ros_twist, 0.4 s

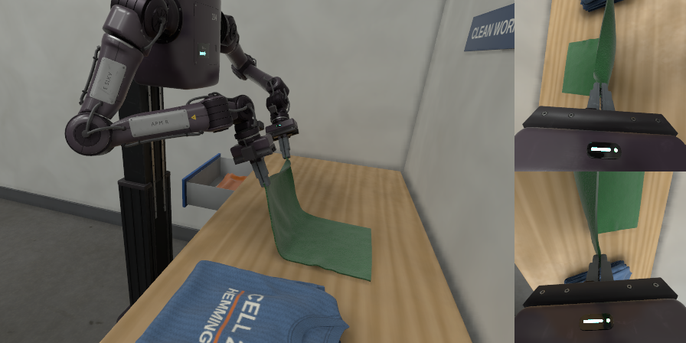R 375 -129 1037, 42 0 -91, 91 0 42, 2. L 376 141 1037, 36 -53 -77, -91 -1 -42, 2. Base. Camera 572 -907 1372, -26 90 -36, 95 30 7

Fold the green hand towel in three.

right_twist: {linear: {x: -0.108, y: -0.002, z: -0.105}, angular: {x: 0.00, y: 0.22, z: 0.00}}
right_gripper: {position: 0.000}
left_twist: {linear: {x: -0.109, y: 0.000, z: -0.105}, angular: {x: -0.01, y: 0.23, z: 0.00}}
left_gripper: {position: 0.000}
cmd_vel: {linear: {x: 0.000, y: 0.000}, angular: {z: 0.000}}
